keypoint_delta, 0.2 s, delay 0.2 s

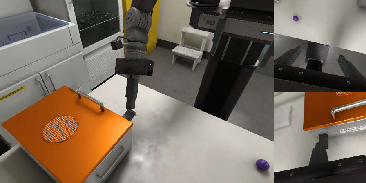R -21 369 364, -9 79 -61, -88 22 42, 0. L 267 209 393, 0 100 0, -82 0 58, 110. Camera 472, 0 65 76, 100 0 0

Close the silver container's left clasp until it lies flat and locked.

R518532527501500499501500499 L501500501499499499499500499
